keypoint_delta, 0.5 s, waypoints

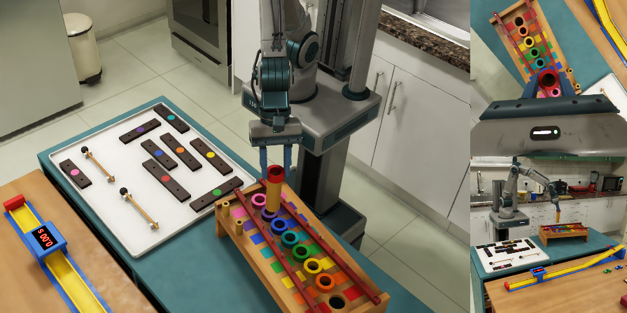R 90 853 861, 4 93 -36, -99 -1 -11, 40. Base. Camera 1181, 0 68 73, 100 0 0

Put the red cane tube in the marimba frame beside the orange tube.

R612530336482500491501500503 B500500500
